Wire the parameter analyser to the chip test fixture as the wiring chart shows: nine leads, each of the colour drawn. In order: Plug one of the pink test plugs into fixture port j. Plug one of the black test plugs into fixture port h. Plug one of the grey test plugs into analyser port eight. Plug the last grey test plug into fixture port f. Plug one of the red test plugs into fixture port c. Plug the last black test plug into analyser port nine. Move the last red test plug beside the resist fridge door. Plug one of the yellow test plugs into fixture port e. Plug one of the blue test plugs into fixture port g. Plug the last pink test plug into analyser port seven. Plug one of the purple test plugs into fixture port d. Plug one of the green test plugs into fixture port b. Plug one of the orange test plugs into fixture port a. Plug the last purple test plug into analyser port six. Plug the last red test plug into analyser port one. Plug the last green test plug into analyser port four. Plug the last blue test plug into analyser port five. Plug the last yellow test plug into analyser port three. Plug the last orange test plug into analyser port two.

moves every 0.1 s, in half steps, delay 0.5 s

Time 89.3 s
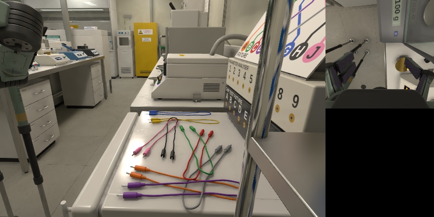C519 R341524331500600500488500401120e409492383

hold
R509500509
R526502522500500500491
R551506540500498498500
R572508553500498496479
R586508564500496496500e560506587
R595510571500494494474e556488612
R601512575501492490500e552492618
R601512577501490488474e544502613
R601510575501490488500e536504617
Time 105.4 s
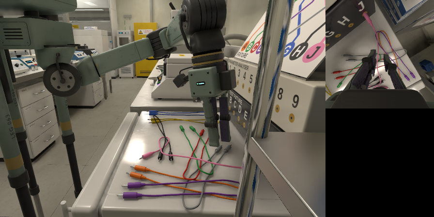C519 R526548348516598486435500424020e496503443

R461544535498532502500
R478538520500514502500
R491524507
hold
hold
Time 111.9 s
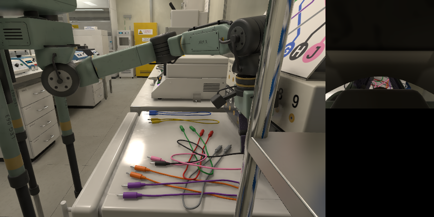C519 R550558350515599500497501400011e500506431

R498498500498500500500
R498498500500500500500
hold
hold
R498498500500500500510
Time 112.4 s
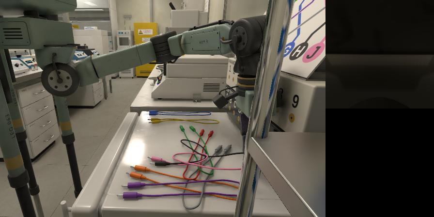C519 R551558350516599500497500400011e500505430

R498498500500500500509
hold
hold
R498500500
R484486501
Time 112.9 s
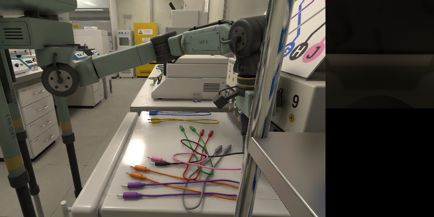C519 R551558350516599500497500400011e500505431

R468470506500498500500
R459458519498482500500
R457456533496460500500e477460534
R472468552496440498500
R489486565496428498500
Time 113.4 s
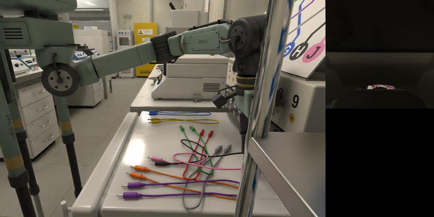C519 R550557350516599500497500400020e500505431

R508508579496422498500
R520524584496424496500
R524538580498436496500e493530546
R523548566498452496500
R521552548500470498500
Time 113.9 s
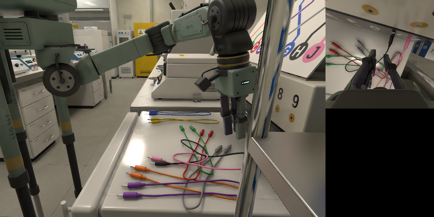C519 R541548358518598503528497404020e496498438

R512542525500488500500
R503524508
hold
hold
hold
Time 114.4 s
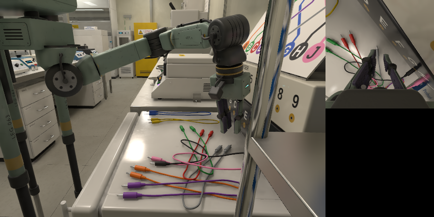C519 R547557378518598509575493434020e493501450

hold
R487502485496498498496
R474506470488498493500
R471508464479500486500
R474510466469500482500
R480514472465500479500e474530560
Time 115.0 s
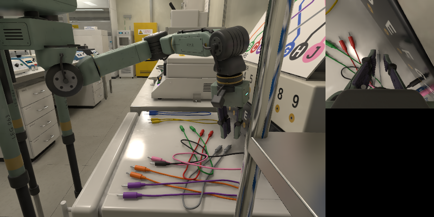C519 R547561380517598510576493436020e493504452

R485516481467500482500
R491520487475502486500
R495524492483502491500
R496522496490500495500
R498516498
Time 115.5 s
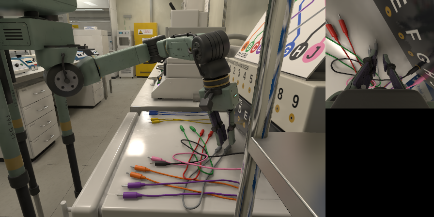C519 R541563372527596494575475439016e491508458

R496508502
R494506504502500502504
R496504504509500511500
R500504502517500521500
R502506500522500528500e530474448
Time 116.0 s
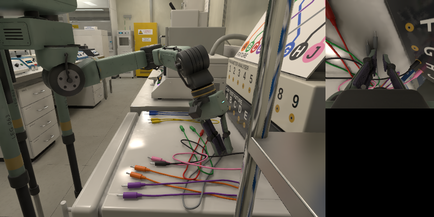C519 R540568370536591478572458444016e486516468

R502506498524500530500
R502506496524500530500
R502506498522500528500
R508504505517500521500
R513502513511500513500
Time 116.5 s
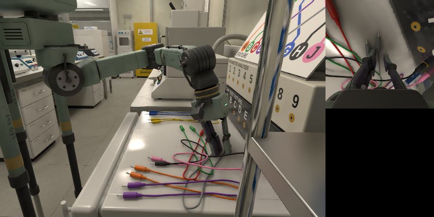C519 R539570370527595485575469442020e488515465

R515502517
R515502519
R513502517
R511502515500500498480e495494508
R507502509
